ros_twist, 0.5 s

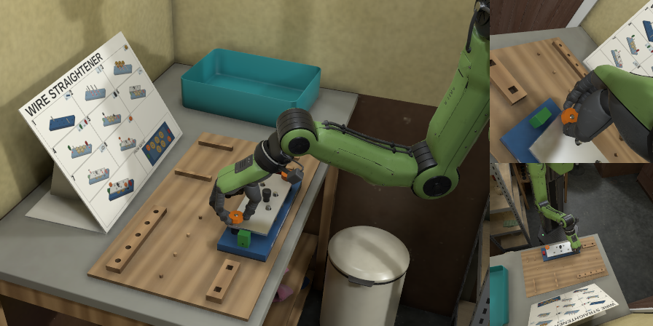R 500 -218 70, 0 -8 -100, 99 -10 0, 20, tips 10 28 124, 24 62 125, 5 64 125, -10 43 55. Base. Camera 569 703 808, -8 -83 -55, -100 8 2

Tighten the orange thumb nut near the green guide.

twist: {linear: {x: 0.000, y: 0.000, z: 0.001}, angular: {x: 0.08, y: 0.00, z: -0.13}}
gripper: {position: 0.005}
thumb: {thumb_x: 0.006, thumb_y: 0.002, thumb_z: 0.000}
index: {index_x: 0.000, index_y: 0.000, index_z: 0.000}
middle: {middle_x: 0.000, middle_y: 0.000, middle_z: 0.000}
ring: {ring_x: 0.000, ring_y: 0.000, ring_z: 0.000}
cmd_vel: {linear: {x: 0.000, y: 0.000}, angular: {z: 0.000}}
